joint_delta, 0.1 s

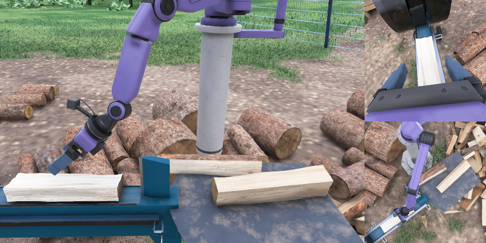R joints -14 67 97 61 -129 33 -17, 389 -460 679, 5 -77 -64, -100 0 -8, 94. Camera 988 -161 1091, -89 4 -45, 3 100 2

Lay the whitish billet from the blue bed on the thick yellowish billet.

R500501505494495498506500
